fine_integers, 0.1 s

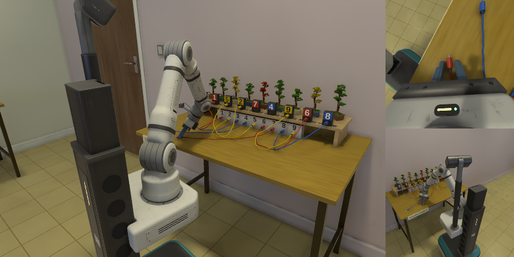R 393 325 17, -37 44 -82, 77 64 0, 26. Base. Camera -370 -766 568, 57 74 -36, 78 -63 -4
39263,32520,1675,-10833,-23236,-3401,2572,0,0,0

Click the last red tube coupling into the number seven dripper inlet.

39289,32527,1736,-10840,-23243,-3399,0,12,0,3
